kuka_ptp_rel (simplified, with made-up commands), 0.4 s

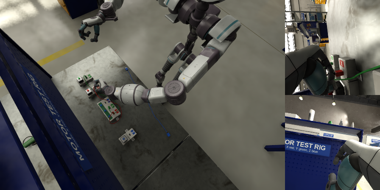R joints 80 84 -68 125 13 -30 100, 697 -341 1265, 66 38 -65, 74 -17 65, 17, tips 24 32 133, 25 85 135, 8 54 93. L joints 96 12 -114 66 1 21 13, 825 -221 932, 68 -50 -54, 59 81 0, 0, tips 24 -47 132, 28 -67 134, 9 -54 84. Torso joints 537. Base. Camera 887 359 1969, -30 -25 -92, -77 64 8

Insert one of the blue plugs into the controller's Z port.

R: PTP_REL {A1 -0.02, A2 -0.01, A3 -0.01, A4 -0.10, A5 -0.01, A6 0.10, A7 0.02}
R: GRIP(17.5)
L: PTP_REL {A1 0.04, A2 -0.11, A3 -0.05, A4 -0.13, A5 0.01, A6 0.05, A7 0.08}
L: GRIP(18.6)
L: SET_thumb({thumb_x -0.4, thumb_y 9.6, thumb_z 0.5})
L: SET_index({index_x -1.6, index_y -10.4, index_z 1.2})
L: SET_middle({middle_x -0.3, middle_y 0.2, middle_z 4.2})
